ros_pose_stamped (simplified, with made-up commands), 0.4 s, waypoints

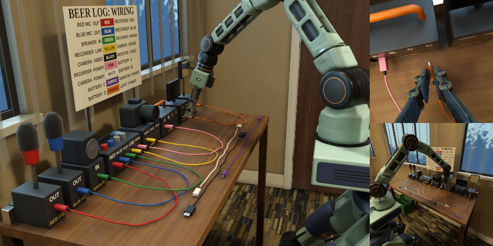R 585 -253 75, 34 3 -94, 7 -100 0, 11. Base. Camera 87 1077 480, 35 -89 -30, -93 -35 -3
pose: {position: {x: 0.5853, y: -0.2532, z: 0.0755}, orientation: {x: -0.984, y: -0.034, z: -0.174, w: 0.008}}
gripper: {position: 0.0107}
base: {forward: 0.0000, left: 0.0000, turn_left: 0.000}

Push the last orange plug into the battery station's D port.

pose: {position: {x: 0.6007, y: -0.2538, z: 0.0686}, orientation: {x: -0.984, y: 0.003, z: -0.176, w: -0.001}}
gripper: {position: 0.0000}
